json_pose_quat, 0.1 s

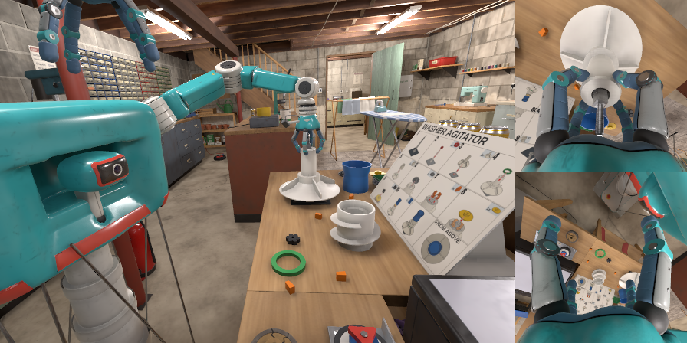R 288 -47 444, 0 0 -100, 0 100 0, 126, tips 0 -73 123, 72 0 123, 0 72 123, -72 0 123. L 475 523 185, 0 -1 -100, -100 8 0, 48, tips 0 30 122, 30 0 122, 0 -31 122, -31 0 122. Base. Camera 588 -310 380, -34 89 -30, 94 33 -8
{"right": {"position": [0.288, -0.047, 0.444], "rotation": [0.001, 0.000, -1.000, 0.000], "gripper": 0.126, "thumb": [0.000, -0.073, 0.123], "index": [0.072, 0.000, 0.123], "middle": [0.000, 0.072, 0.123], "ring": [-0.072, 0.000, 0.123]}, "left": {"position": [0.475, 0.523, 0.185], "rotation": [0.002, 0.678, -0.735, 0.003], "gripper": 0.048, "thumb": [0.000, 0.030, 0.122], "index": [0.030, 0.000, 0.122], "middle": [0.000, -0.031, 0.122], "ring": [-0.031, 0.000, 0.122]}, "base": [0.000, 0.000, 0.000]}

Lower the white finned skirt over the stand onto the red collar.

{"right": {"position": [0.287, -0.048, 0.444], "rotation": [0.000, 0.000, -1.000, -0.001]}, "left": {"position": [0.473, 0.522, 0.181], "rotation": [0.003, 0.677, -0.736, 0.002], "gripper": 0.033, "thumb": [0.000, -0.007, 0.097], "index": [-0.018, 0.000, 0.083], "middle": [0.000, 0.018, 0.082], "ring": [0.018, 0.000, 0.083]}}
